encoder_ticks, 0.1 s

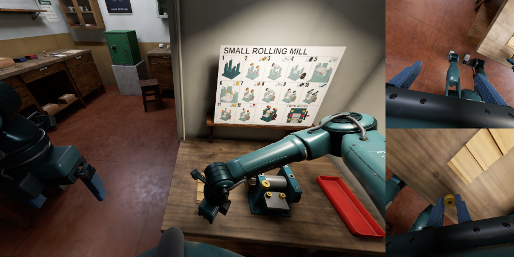R joints 83 32 -114 122 -111 70 47, 314 -99 36, 0 0 -100, 75 -67 0, 23. L joints 141 61 -125 138 -66 81 -112, 290 221 270, -1 0 -100, 0 -100 0, 110. Torso joints 439. Base. Camera 115 -10 560, 78 -9 -61, -12 -99 0
2987,2418,753,3439,783,2849,2577,23,3653,2738,625,3621,1299,2970,775,110,439,0,0,2048

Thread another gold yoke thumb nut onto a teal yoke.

3078,2445,790,3497,884,2887,2536,0,3657,2738,628,3619,1305,2974,774,110,437,0,0,2048
